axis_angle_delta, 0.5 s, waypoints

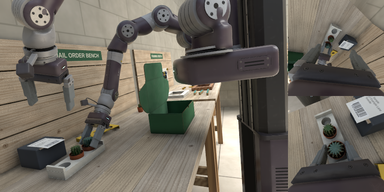R 506 93 47, 29 61 -74, 90 -44 0, 56. L 487 276 245, 27 -35 -90, 96 10 26, 94. Base. Camera 151 720 301, 18 -97 -15, -98 -16 -13

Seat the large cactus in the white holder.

right position: -0.1 0.0 -0.1; rotation: -0.69 -0.73 -0.04 0.5; gripper: 7.1
left position: 0.0 0.0 0.0; rotation: -0.01 1.00 -0.05 0.1
